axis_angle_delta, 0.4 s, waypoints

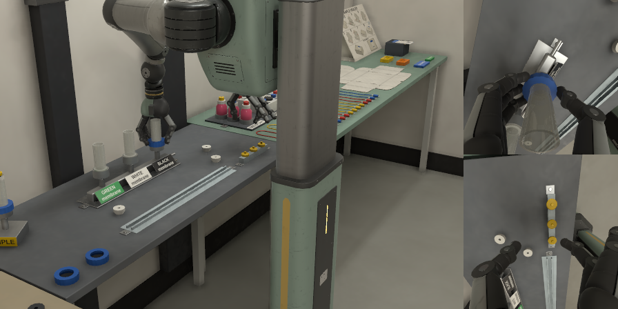R 314 -384 139, -2 0 -100, -100 0 2, 66, tips 0 -43 145, 23 103 129, 0 41 146, -23 102 129. L 498 -124 106, 0 0 -100, -91 -42 0, 52, tips 0 34 144, 23 -27 146, 0 -36 147, -23 -28 146. Base. Camera -738 1305 806, 51 -77 -38, -84 -55 -1

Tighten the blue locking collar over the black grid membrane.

right position: 0.0 0.1 0.1; rotation: 0.71 0.69 0.14 0.5; gripper: 6.6; thumb: 0.0 0.1 0.0; index: 0.0 0.0 0.0; middle: 0.0 0.0 0.0; ring: 0.0 0.0 0.0
left position: 0.0 0.2 0.2; rotation: 0.09 -0.09 0.99 0.4; gripper: 5.4; thumb: 0.0 0.1 0.0; index: 0.0 -0.1 0.0; middle: 0.0 -0.1 0.0; ring: 0.0 -0.1 0.0
base: 0.0 0.0 0.0
